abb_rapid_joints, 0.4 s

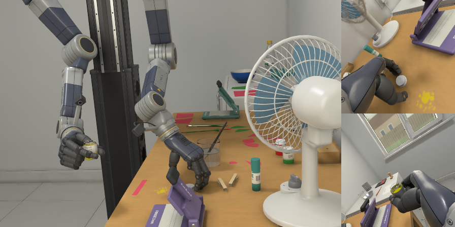R joints -81 30 103 43 111 -42 -92, 497 112 146, 43 86 -28, 90 -39 20, 0, tips 24 34 122, 17 53 123, 7 46 60, -10 43 55, -22 42 50. L joints -3 -7 4 72 -41 -56 87, 364 314 15, 0 0 -100, -40 -92 0, 52, tips 15 -12 124, 23 -77 125, 7 -81 125, -10 -41 61, -22 -39 56. Torso joints 757. Camera 1439 460 462, -96 -16 -22, -15 99 -8
T_ROB_R: MoveAbsJ [-81.2,30.2,103.1,43.2,110.9,-41.7,-91.7], vmax, fine, tool0;
T_ROB_R: g_MoveTo 0.5;
T_ROB_R: Set_thumb [24.3,33.9,122.3];
T_ROB_R: Set_index [17.2,52.6,122.9];
T_ROB_R: Set_middle [6.9,46.2,60.2];
T_ROB_R: Set_ring [-10.1,43.2,55.5];
T_ROB_R: Set_little [-21.8,41.9,50.5];
T_ROB_L: MoveAbsJ [-3.3,-7.0,3.8,71.8,-41.2,-55.7,87.1], vmax, fine, tool0;
T_ROB_L: g_MoveTo 51.6;
T_ROB_L: Set_thumb [15.3,-12.0,123.9];
T_ROB_L: Set_index [23.4,-76.6,125.0];
T_ROB_L: Set_middle [6.5,-80.7,124.9];
T_ROB_L: Set_ring [-9.7,-40.8,61.5];
T_ROB_L: Set_little [-21.7,-39.5,56.0];
Set_torso [756.8];

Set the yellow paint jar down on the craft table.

T_ROB_R: g_MoveTo 0.0;
T_ROB_R: Set_thumb [21.4,62.6,109.9];
T_ROB_R: Set_index [21.1,30.6,112.1];
T_ROB_R: Set_middle [6.9,45.6,62.2];
T_ROB_R: Set_ring [-10.7,43.0,55.5];
T_ROB_R: Set_little [-21.3,41.1,51.4];
T_ROB_L: MoveAbsJ [-3.5,-9.3,2.6,86.1,-37.1,-65.9,79.6], vmax, fine, tool0;
T_ROB_L: g_MoveTo 45.1;
T_ROB_L: Set_thumb [15.3,-17.0,123.9];
T_ROB_L: Set_index [23.1,-76.8,125.0];
T_ROB_L: Set_middle [6.5,-77.7,124.9];
T_ROB_L: Set_ring [-9.7,-40.8,64.1];
T_ROB_L: Set_little [-20.7,-38.5,59.0];
